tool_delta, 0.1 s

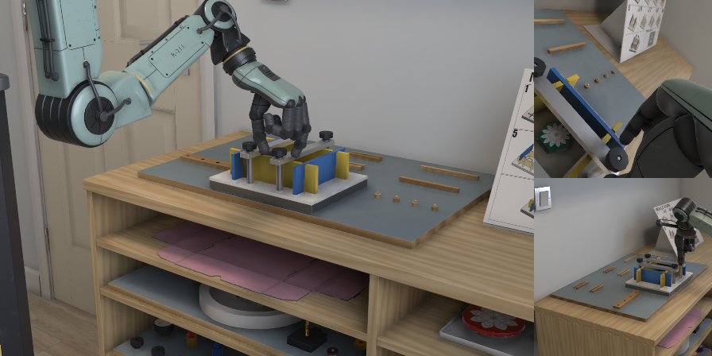R 23 371 1343, 1 100 -1, 92 -1 -38, 26, tips 20 25 149, 19 87 150, 8 53 86, -13 48 79. Base. Camera 495, 0 31 95, 100 0 0

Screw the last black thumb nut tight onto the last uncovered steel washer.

R498506483500500500499t500500500i500500500m500500502r500500501 B500500500
